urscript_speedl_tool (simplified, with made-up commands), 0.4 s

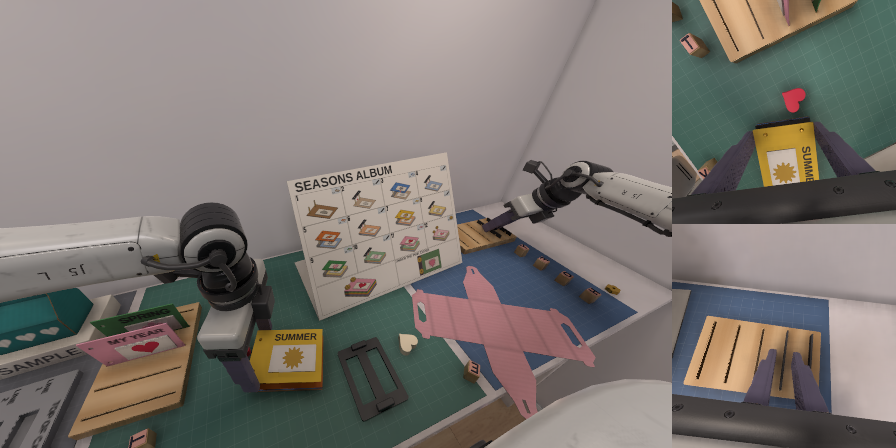R 485 426 584, -17 85 50, 95 1 31, 24. L -136 419 200, 0 100 0, -3 0 100, 90. Base. Head -26 36. Camera 1264, 0 58 81, 100 0 0

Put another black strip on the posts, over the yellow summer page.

right: speedl(in_tool([-0.002, 0.000, 0.002, 0.00, 0.00, 0.00]), a=5)
right: rq_move(208)
left: speedl(in_tool([-0.001, 0.001, 0.005, 0.00, 0.00, 0.00]), a=5)
left: rq_move(88)
set_base([0.000, 0.000, 0.000])
set_head([0.00, 0.00])
